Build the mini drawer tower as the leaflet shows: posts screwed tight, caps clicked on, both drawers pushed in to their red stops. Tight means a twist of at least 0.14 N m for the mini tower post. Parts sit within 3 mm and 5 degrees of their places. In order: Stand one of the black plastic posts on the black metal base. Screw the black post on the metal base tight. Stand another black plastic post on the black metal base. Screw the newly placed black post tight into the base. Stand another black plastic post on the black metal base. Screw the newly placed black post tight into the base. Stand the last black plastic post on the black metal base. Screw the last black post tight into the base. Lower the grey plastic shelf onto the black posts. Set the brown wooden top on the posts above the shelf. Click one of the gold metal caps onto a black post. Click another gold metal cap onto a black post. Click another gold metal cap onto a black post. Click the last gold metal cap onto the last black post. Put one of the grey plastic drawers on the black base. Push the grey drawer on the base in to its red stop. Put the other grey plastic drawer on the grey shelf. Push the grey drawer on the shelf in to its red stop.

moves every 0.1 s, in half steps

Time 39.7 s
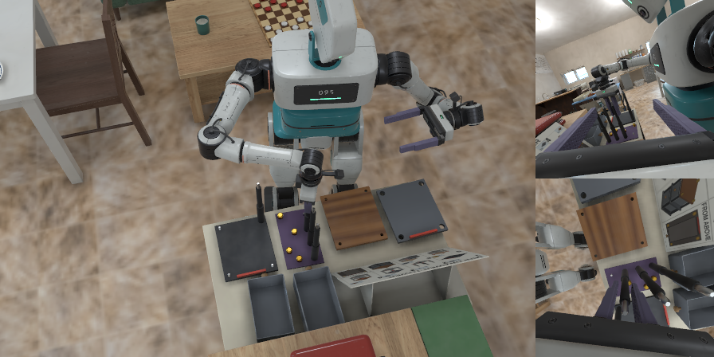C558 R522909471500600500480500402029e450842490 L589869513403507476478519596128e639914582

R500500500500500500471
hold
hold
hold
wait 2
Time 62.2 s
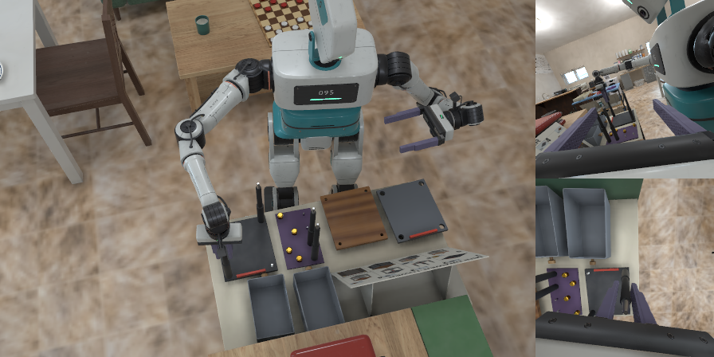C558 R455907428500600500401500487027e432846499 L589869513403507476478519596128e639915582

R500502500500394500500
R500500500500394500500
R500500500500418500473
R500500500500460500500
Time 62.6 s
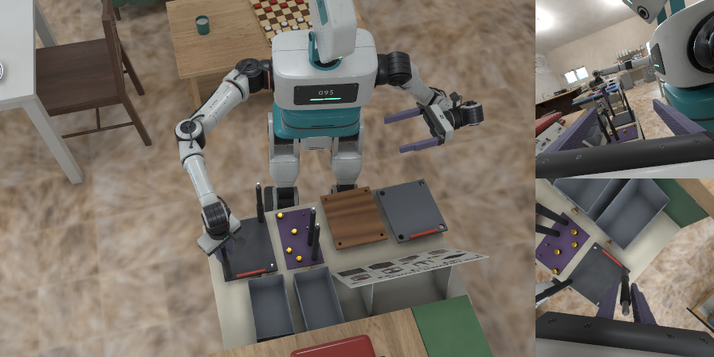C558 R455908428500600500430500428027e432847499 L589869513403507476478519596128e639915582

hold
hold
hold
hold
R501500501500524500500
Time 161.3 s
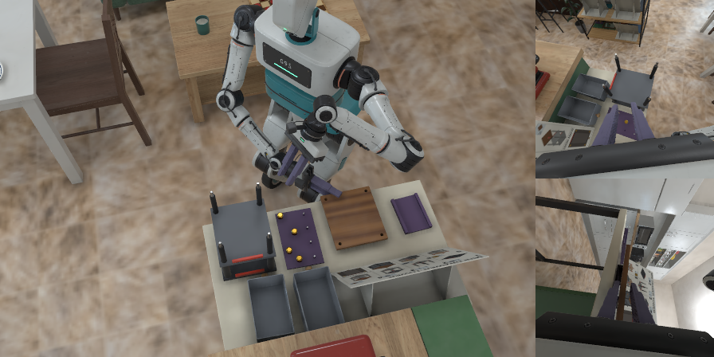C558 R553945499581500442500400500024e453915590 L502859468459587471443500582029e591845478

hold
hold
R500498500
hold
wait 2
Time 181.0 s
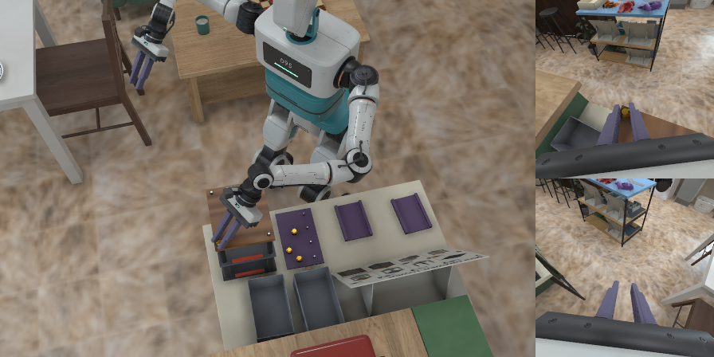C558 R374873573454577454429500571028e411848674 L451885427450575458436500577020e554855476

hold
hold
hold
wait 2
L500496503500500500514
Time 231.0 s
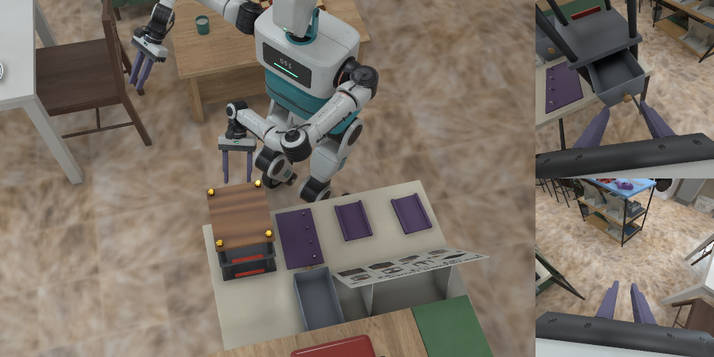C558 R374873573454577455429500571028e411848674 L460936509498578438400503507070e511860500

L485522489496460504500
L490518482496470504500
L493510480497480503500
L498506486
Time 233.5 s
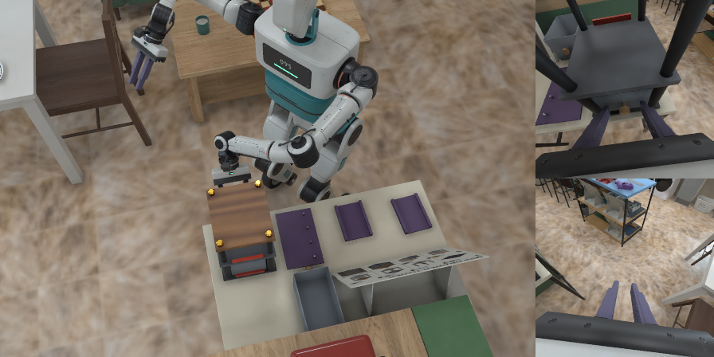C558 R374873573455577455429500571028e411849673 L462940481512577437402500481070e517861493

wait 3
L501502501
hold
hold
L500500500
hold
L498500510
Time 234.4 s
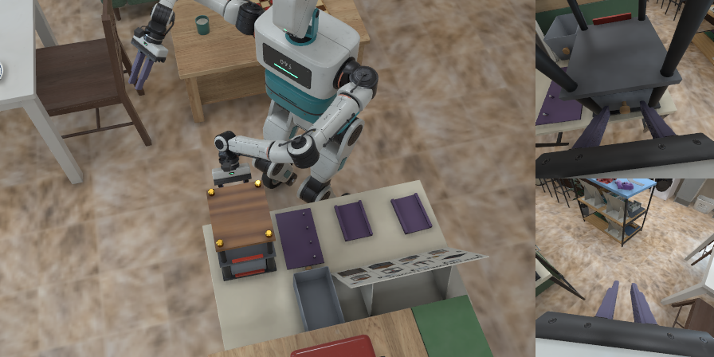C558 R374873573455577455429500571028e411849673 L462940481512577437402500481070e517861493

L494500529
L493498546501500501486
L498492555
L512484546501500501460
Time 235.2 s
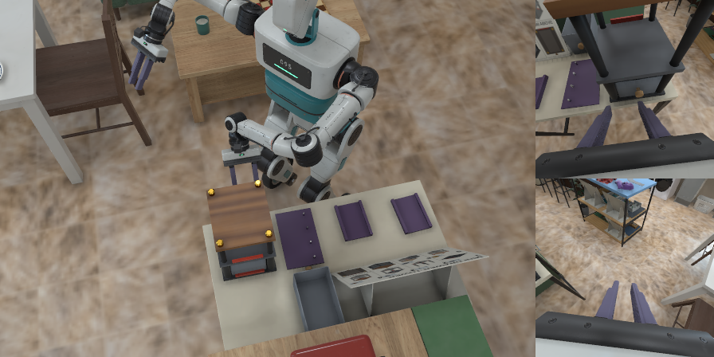C558 R374873573455577455429500571028e411849673 L472929495510580441402499481049e520855491

L590432505511498501464e570416456
L591438496511498501500e579434459
L583450487510498499500
L570460480509498498500
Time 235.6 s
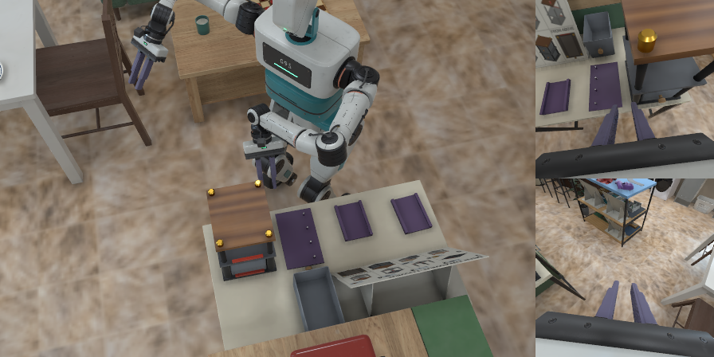C558 R374873573455577455429500571028e411848674 L491917493509585447402498481025e537840481

L559472473507498499500
L552478462507498499500
L554480446508498500500
L547482439508498500500
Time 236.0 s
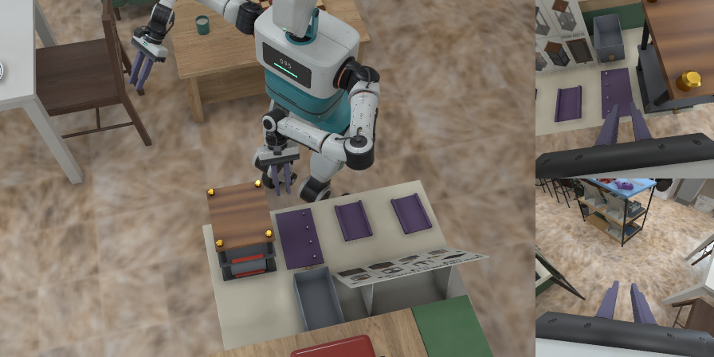C558 R374873573455577455429500571028e411848674 L503912484509588453402499480024e556838476

L534486442506500500500
L523488439506500500500
L520488426508498500500e561496502
L517490423508498500500
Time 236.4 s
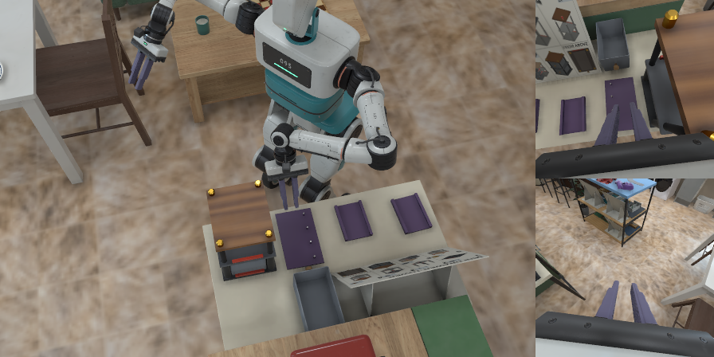C558 R374873573455577455429500571028e411848674 L508909469509590458402500480024e572837476

L515494433506500500500
L513494440504500502500
L514494441504500502500
L518496430505500503500
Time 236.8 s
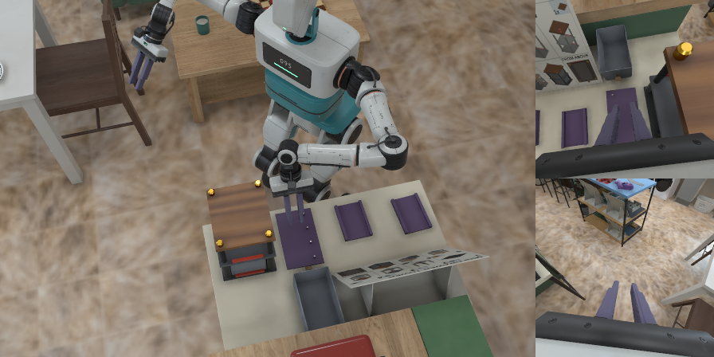C558 R374873573455577455429500571028e411848674 L511908455508592462402500480024e580839476

L520498412508500503500
L520500399510500502500
L517504396510500502500
L511508407507500502500
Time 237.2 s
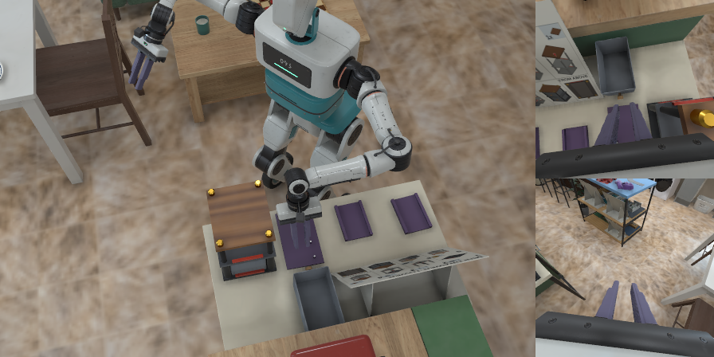C558 R374873573455577455429500571028e411848674 L516908433506595470402500479024e583841477

L501510426505500503500
L489518440504500502500
L476530443504498502500
L470536452506500500500
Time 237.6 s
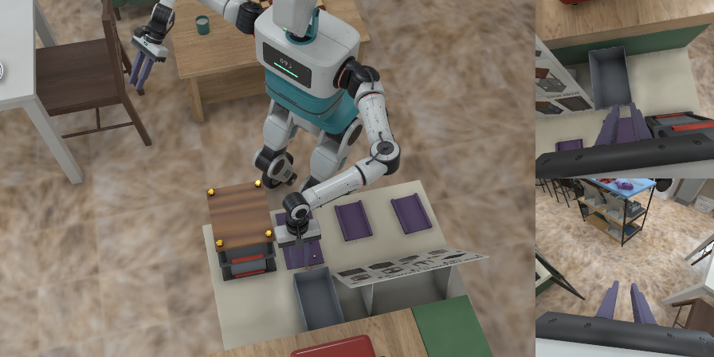C558 R374873573454577455429500571028e411848674 L513913419505597475402500479024e575843475

L471532467504500502500
L477522483
L488510495
hold
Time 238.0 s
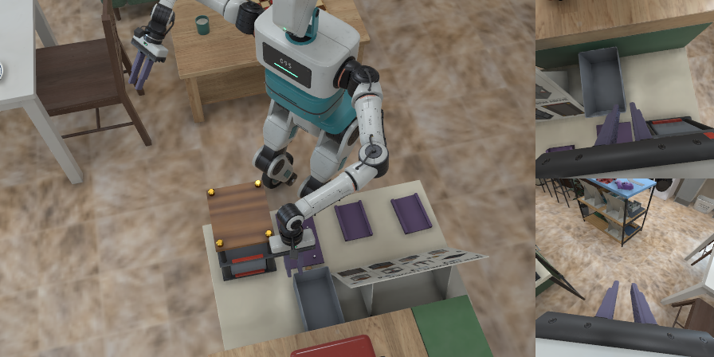C558 R374873573455577455429500571028e411848674 L509917416505597476402500479024e567846475

hold
L500500500500500500500
hold
hold
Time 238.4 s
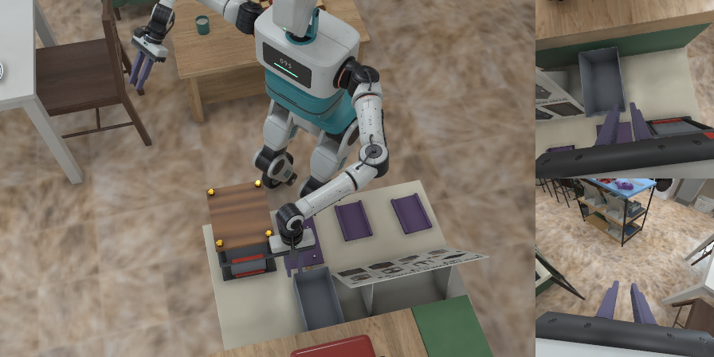C558 R374873573455577455429500571028e411848674 L509917416505597476402500479024e568846475

L502516496
L502534490
L502548487
L502552487
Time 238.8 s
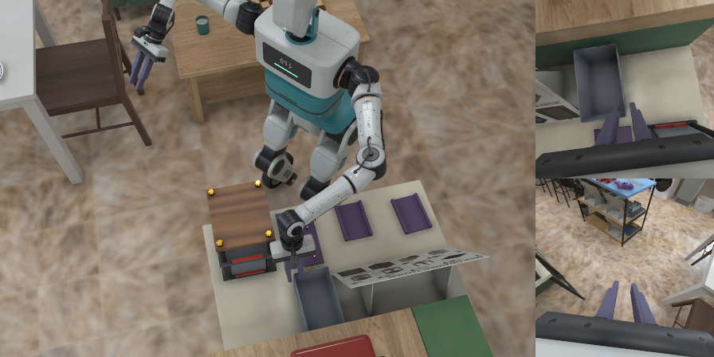C558 R374873573455577455429500571028e411848674 L509925414505597477402500479024e566849474

L504554486
L504554486
L503548489
L500536492
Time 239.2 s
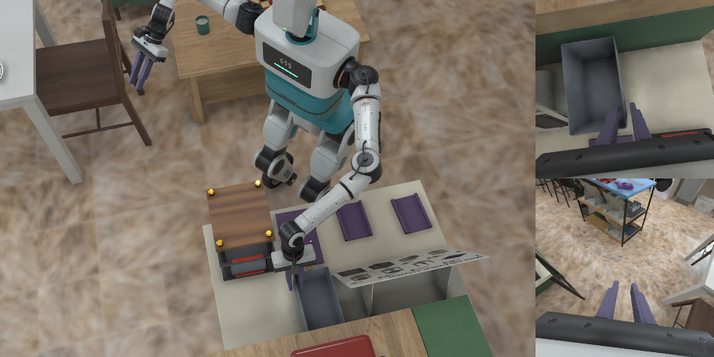C558 R374873573455577455429500571028e411848674 L510936412505597477402500479024e563854475

L500520494
hold
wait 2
L500498500500500500476
hold
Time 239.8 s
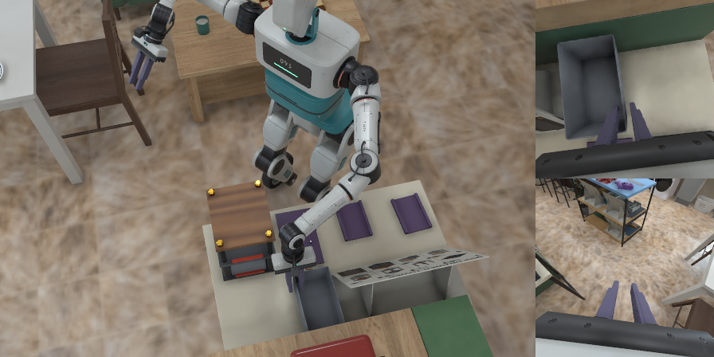C558 R374873573455577455429500571028e411848674 L510937411505597476402500479024e563856475

hold
hold
hold
hold
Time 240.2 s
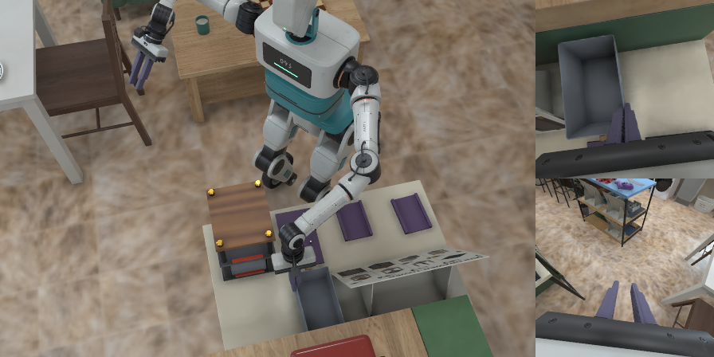C558 R374873573455577455429500571028e411848674 L510937411505597476402500479002e563856475

hold
hold
L500482500
L499460501
L496438504
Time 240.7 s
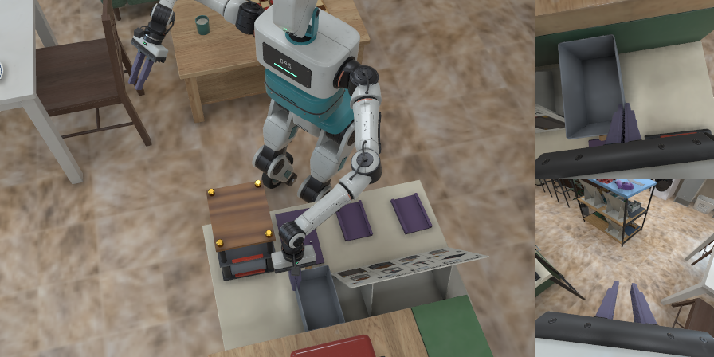C558 R374873573455577455429500571028e411848674 L510934411505597477402500479002e564854474

L492430510
L489432512
L488436514
L485426519
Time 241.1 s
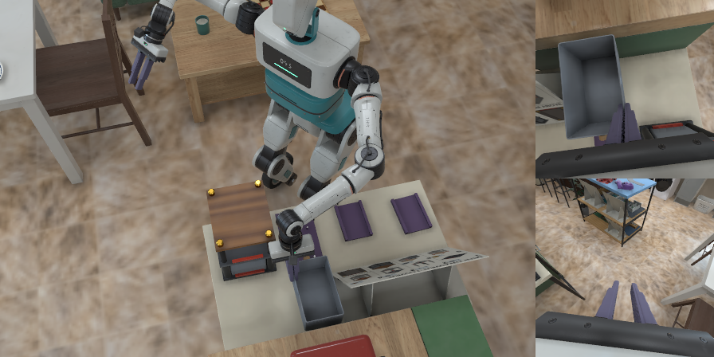C558 R374873573455577455429500571028e411848674 L508919414505597477402499479002e565848474

L483412526
L487412530
L493424531e505460506
L496434531
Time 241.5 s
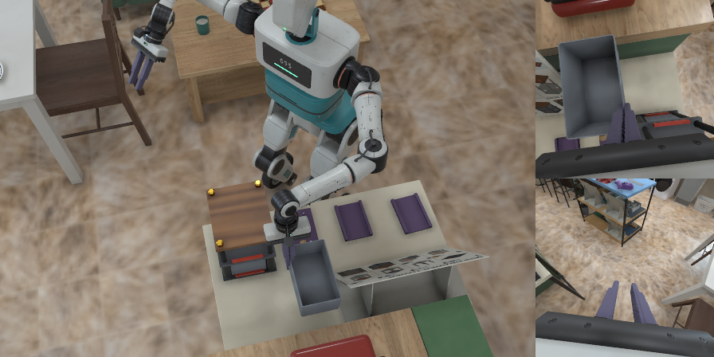C558 R374873573455577455429500571028e411848674 L505901420504597476402499479002e566839475

L495436537
L492432551
L490432563
L490450563
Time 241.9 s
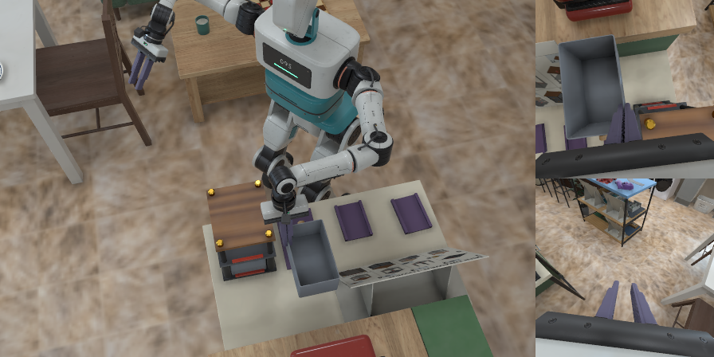C558 R374873573455577455429500571028e411848673 L503886431504597476402499479002e568833477

L490470558501502499500
L490484560
L489490566
L491494570
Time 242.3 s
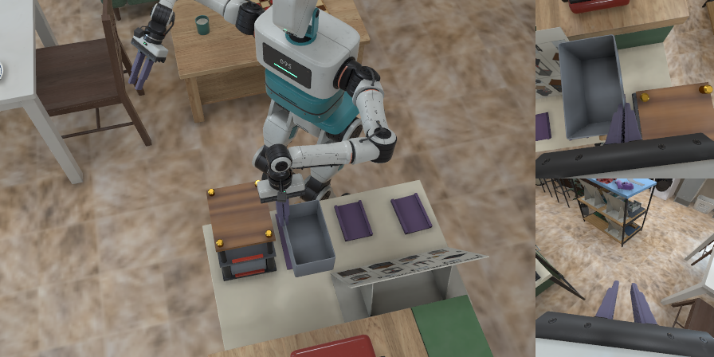C558 R374873573455577455429500571028e411848673 L501882444504597476402499479002e570830477

L489496572
L487500576
L487504581
L489506574e490486504
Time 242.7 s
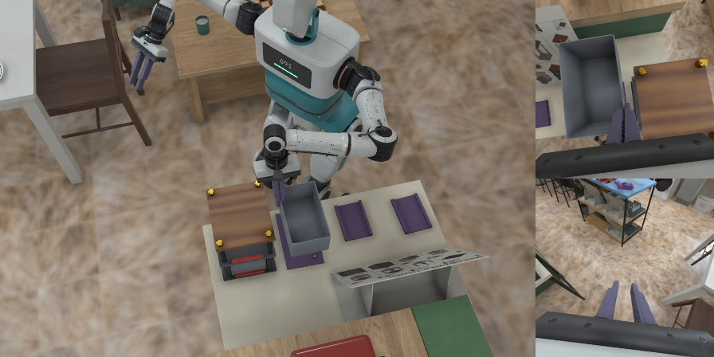C558 R374873573455577455429500571028e411848673 L498882461504597476402499479002e570829478

L491504562
L493504555
L493506555
L491506553499502499500
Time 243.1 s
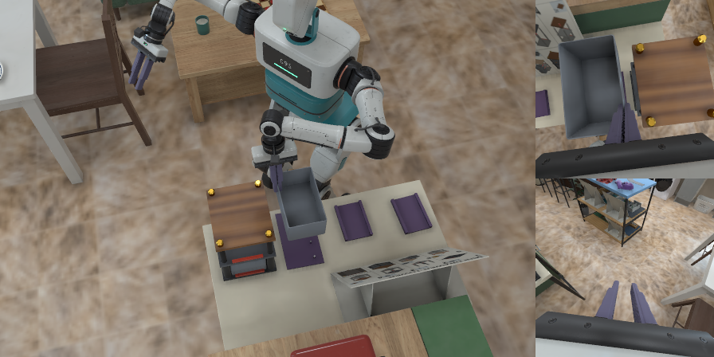C558 R374873573455577455429500571028e411848674 L496883474504597477402499479002e567827478

L491504553
L491504553
L491506553
L491506553
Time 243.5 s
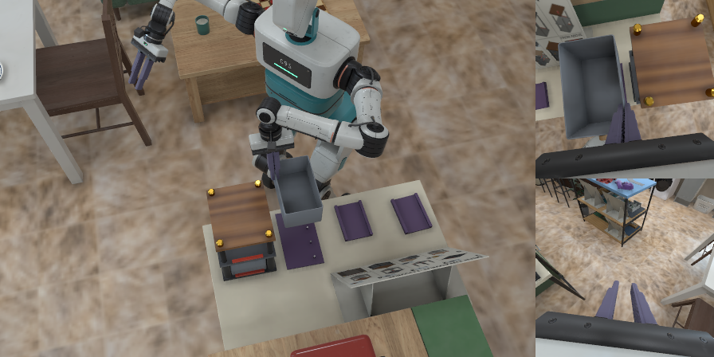C558 R374873573455577455429500571028e411848674 L494884486504597476402499480002e563826479

L491506556
L491508562
L488508567
L483510580
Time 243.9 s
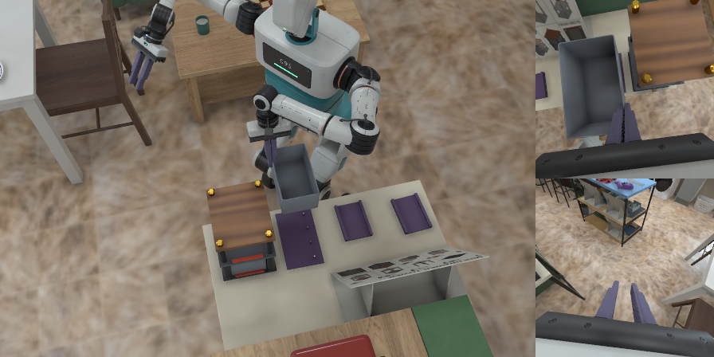C558 R374873573455577455429500571028e411848674 L492886500504597476402500480002e556824480

L481512590
L481512581
L481510566
L471512564
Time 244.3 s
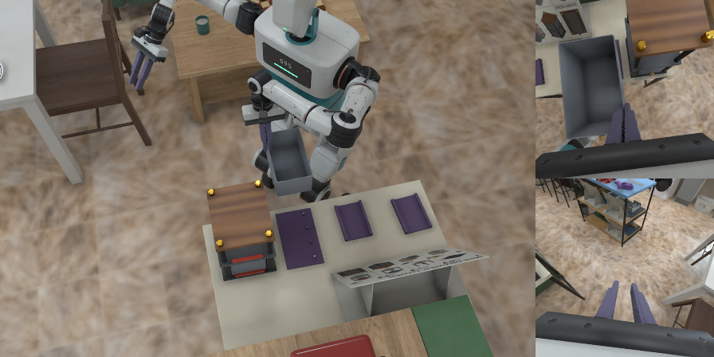C558 R374873573454577455429500571028e411848674 L488889517505597476402500480002e543821485

L461516567
L453516556
L449516535
L433518515
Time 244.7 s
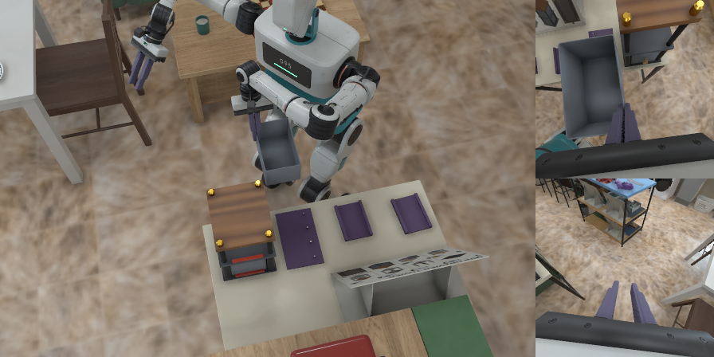C558 R374873573454577455429500571028e411848674 L478892529505597476402500480002e528822492

L415522501500502500500
L399524489
L388526477
L391524471
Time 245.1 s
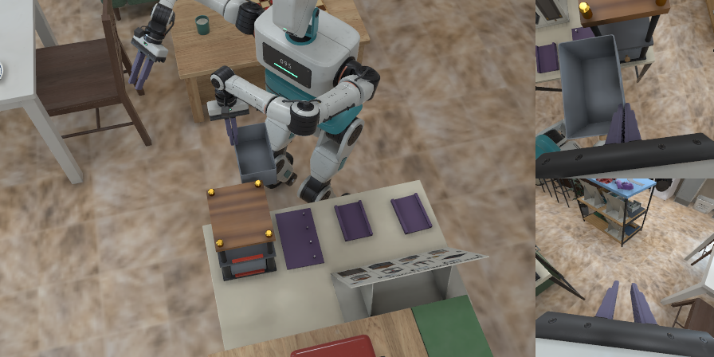C558 R374873573454577455429500571028e411848673 L457898527506597477402501481002e515827500

L404522471
L428516476
L451508482
L475502490
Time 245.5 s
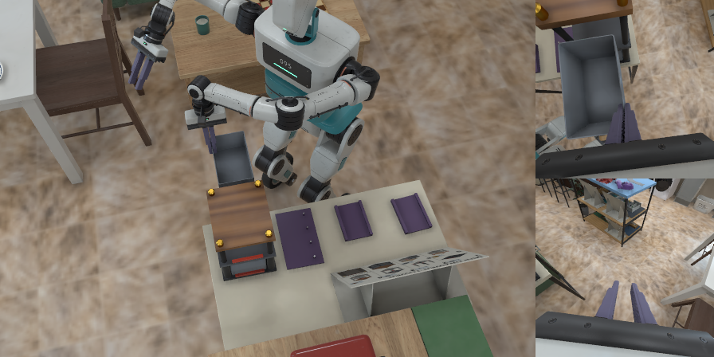C558 R374873573454577455429500571028e411848673 L440902522505597477402501481002e506832508

hold
hold
hold
L502500487
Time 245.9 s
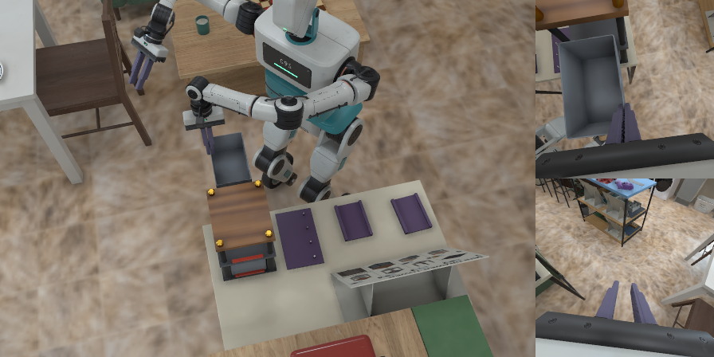C558 R374873573455577455429500571028e411848674 L439902522504597476402500481002e506832509

L504500475
L507500466501500499500
L508500461
L508500452
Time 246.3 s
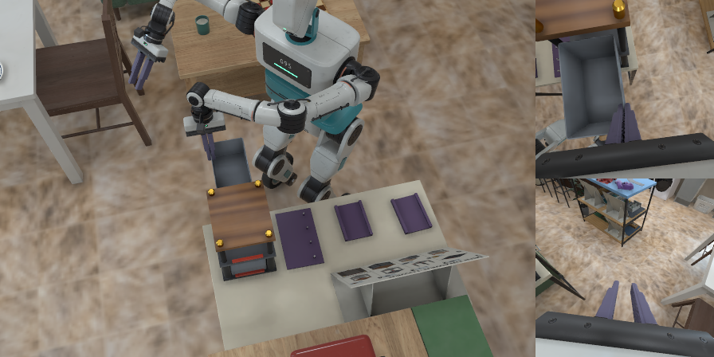C558 R374873573455577455429500571028e411848674 L440902516505597477402500481002e508833505

L512500444
L512500441
L512500441
L513500443
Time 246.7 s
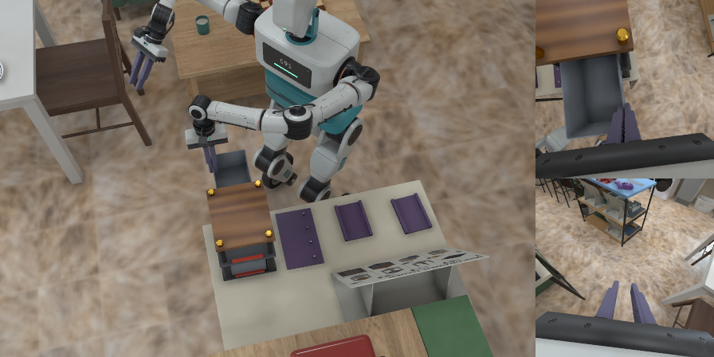C558 R374873573455577455429500571028e411848674 L443902502505597477402500481002e513833500

L513500443
L510498442
L510498445
L508500455
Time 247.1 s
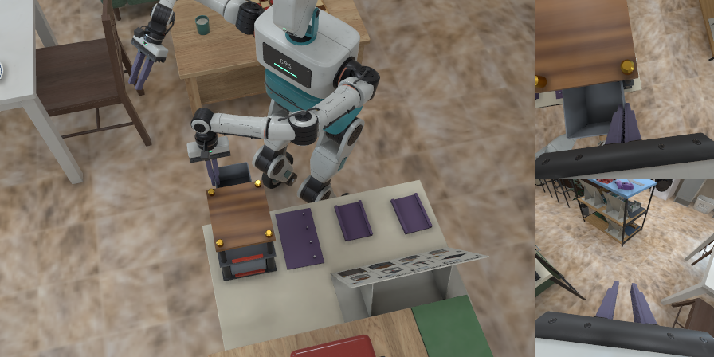C558 R374873573455577455429500571028e411848674 L445902490505597477402500481002e517834496

L508502464
L507502469
L507502475
L504500486
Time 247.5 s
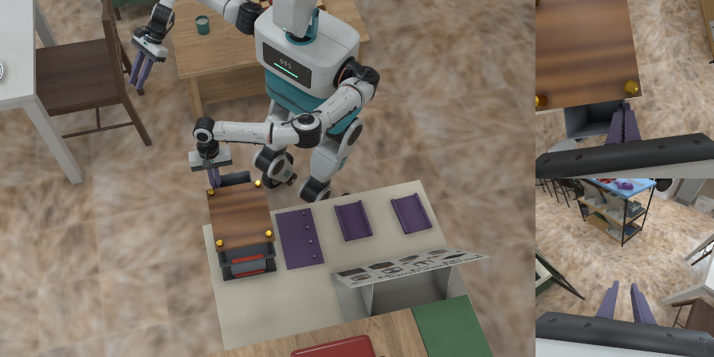C558 R374873573455577455429500571028e411848674 L447903483505597477402500481002e519835494

hold
hold
hold
L500502497
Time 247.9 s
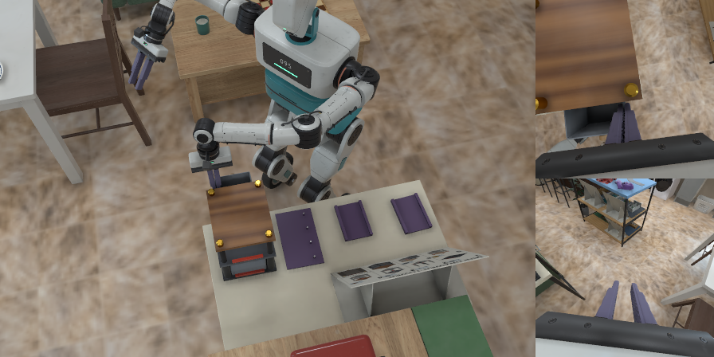C558 R374873573455577455429500571028e411848674 L447903482505597477402500481002e519835494

L500506494500500500519
L500504494
L501502499
hold
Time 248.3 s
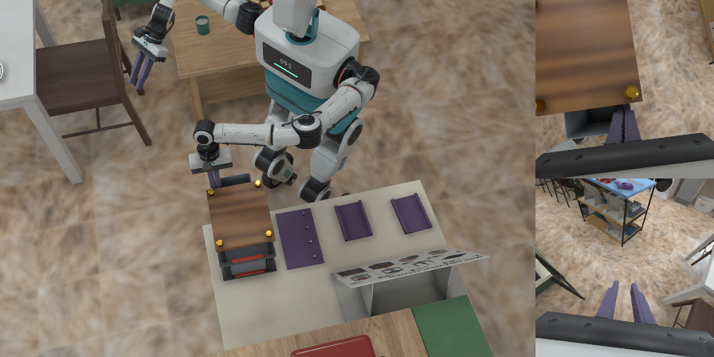C558 R374873573455577455429500571028e411848674 L447904481505597477402500481003e519835493

hold
hold
L500498500
L498482504
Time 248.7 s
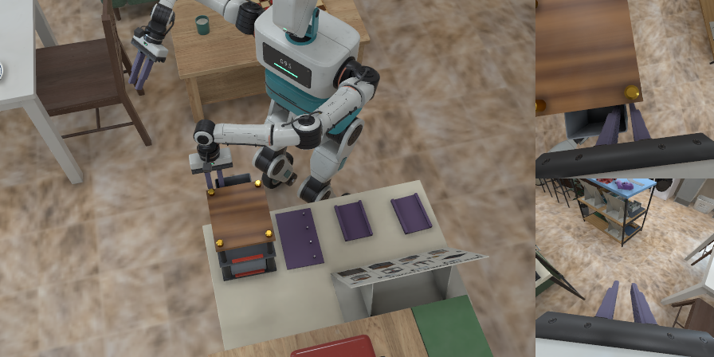C558 R374873573455577455429500571028e411848674 L447904481505597477402500481021e519835493

L497464508500500500504
L498452513
L499450514499500499531
L501464513
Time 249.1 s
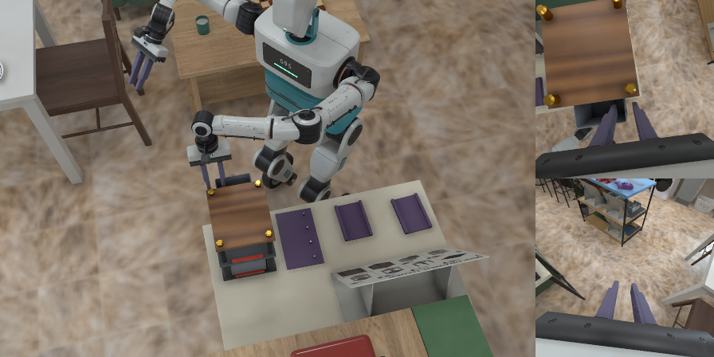C558 R374873573455577455429500571028e411848674 L447894484505597477402500481046e518831495

L502480514496500498524
L506486519490500498500
L510488526487500498500
L511494536485500498500
